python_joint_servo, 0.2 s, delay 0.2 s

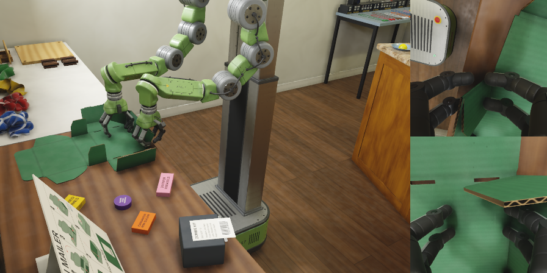R joints -19 2 43 52 41 -121 -121, 513 -49 16, 0 0 -100, -100 -2 0, 69, tips 19 -43 145, 18 42 145, -18 43 145, -18 -43 145. L joints -10 -21 53 70 50 -126 -109, 439 112 21, 0 -10 -100, 97 26 -2, 12, tips 19 14 128, 18 -13 129, -18 -15 130, -18 14 129. Torso joints 735. Base. Camera 913 1332 800, -45 -74 -50, -87 50 3
right.servo_j([-0.327, 0.043, 0.756, 0.903, 0.718, -2.104, -2.111])
right.gripper.move(0.069)
right.move_thumb(0.019, -0.043, 0.145)
right.move_index(0.018, 0.042, 0.145)
right.move_middle(-0.018, 0.043, 0.145)
right.move_ring(-0.018, -0.043, 0.145)
left.servo_j([-0.173, -0.361, 0.926, 1.217, 0.872, -2.203, -1.909])
left.gripper.move(0.012)
left.move_thumb(0.019, 0.014, 0.128)
left.move_index(0.018, -0.013, 0.129)
left.move_middle(-0.018, -0.015, 0.130)
left.move_ring(-0.018, 0.014, 0.129)
torso.move(0.735)
base.move(0.000, 0.000, 0.000)

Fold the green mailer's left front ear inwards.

right.servo_j([-0.332, 0.045, 0.715, 0.902, 0.683, -2.041, -2.127])
right.gripper.move(0.066)
right.move_index(0.018, 0.040, 0.146)
right.move_middle(-0.018, 0.038, 0.146)
right.move_ring(-0.018, -0.047, 0.147)
left.servo_j([-0.183, -0.343, 0.922, 1.200, 0.877, -2.198, -1.903])
left.gripper.move(0.005)
left.move_thumb(0.019, 0.012, 0.128)
left.move_index(0.018, -0.009, 0.127)
left.move_middle(-0.018, -0.009, 0.127)
left.move_ring(-0.018, 0.009, 0.127)
torso.move(0.733)
